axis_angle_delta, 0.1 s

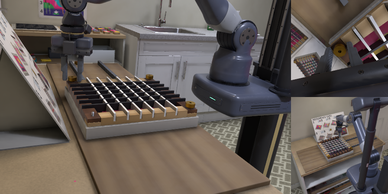R 645 15 79, 0 0 -100, -94 34 0, 33. Base. Camera 740 858 329, -35 -87 -34, -94 34 9

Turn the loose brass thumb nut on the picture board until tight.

position: -0.1 0.0 0.0; rotation: 0.00 0.00 1.00 27.5
base: 0.0 0.0 0.0
